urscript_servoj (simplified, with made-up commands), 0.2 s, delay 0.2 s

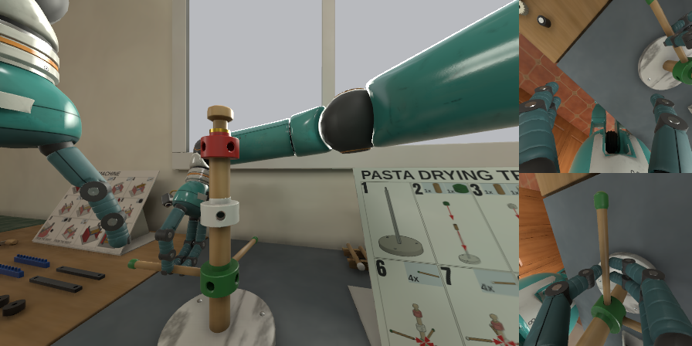R joints 91 36 -79 54 -56 90 -98, 514 -70 100, -36 35 -86, 58 -64 -50, 8, tips 0 -13 145, 12 12 146, -12 12 146. L joints 100 47 -71 102 -78 93 -13, 418 64 192, -1 0 -100, 0 -100 0, 126, tips 0 75 145, 12 -74 147, -12 -74 147. Torso joints 485. Base. Head -31 0. Camera 186 -45 255, 86 -51 0, -51 -86 0
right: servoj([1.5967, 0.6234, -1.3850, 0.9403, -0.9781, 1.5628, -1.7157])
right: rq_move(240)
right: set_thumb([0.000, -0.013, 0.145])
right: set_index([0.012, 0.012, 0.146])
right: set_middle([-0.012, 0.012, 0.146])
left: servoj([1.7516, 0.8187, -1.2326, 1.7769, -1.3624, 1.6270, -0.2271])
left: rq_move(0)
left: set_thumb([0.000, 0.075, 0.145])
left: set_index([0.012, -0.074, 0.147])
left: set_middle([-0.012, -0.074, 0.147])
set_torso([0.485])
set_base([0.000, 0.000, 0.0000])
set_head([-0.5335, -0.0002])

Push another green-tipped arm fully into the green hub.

right: servoj([1.5980, 0.6189, -1.3855, 0.9321, -0.9784, 1.5685, -1.7177])
right: rq_move(241)
right: set_index([0.012, 0.013, 0.146])
right: set_middle([-0.012, 0.013, 0.146])
left: servoj([1.7525, 0.8187, -1.2322, 1.7779, -1.3622, 1.6273, -0.2260])
set_base([0.000, 0.000, -0.0003])
